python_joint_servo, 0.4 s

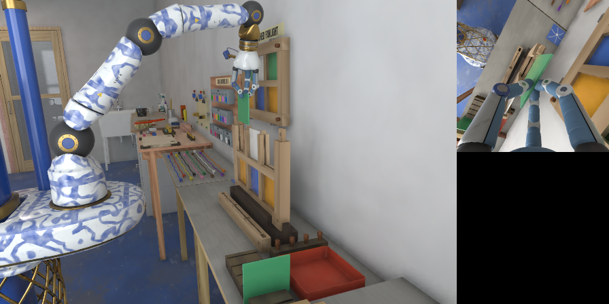R joints 0 33 5 52 15 94 4, 590 102 1215, -1 31 -95, 100 2 0, 0, tips 0 -7 146, 5 7 145, -6 7 145. Torso joints 565. Base. Camera 231 -914 1263, 27 94 -22, 96 -29 -4
arm.servo_j([0.003, 0.578, 0.092, 0.904, 0.269, 1.644, 0.074])
arm.gripper.move(0.000)
arm.move_thumb(0.000, -0.007, 0.146)
arm.move_index(0.005, 0.007, 0.145)
arm.move_middle(-0.006, 0.007, 0.145)
torso.move(0.565)
base.move(0.000, 0.000, 0.000)

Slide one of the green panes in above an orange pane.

arm.servo_j([0.010, 0.569, 0.096, 0.959, 0.276, 1.603, 0.050])
arm.gripper.move(0.036)
arm.move_thumb(0.000, 0.023, 0.124)
arm.move_index(-0.025, -0.015, 0.114)
arm.move_middle(0.024, -0.014, 0.115)
